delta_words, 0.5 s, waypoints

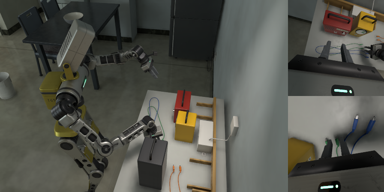R 44 1230 944, 25 97 4, -96 25 -15, 24. L 52 939 1273, 56 82 -12, -20 0 -98, 32. Base. Camera 1274, -2 66 75, 100 3 0

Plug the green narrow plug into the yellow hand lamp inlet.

R right 6 down 32 away 2 tipaway 0 L right 0 B500500500
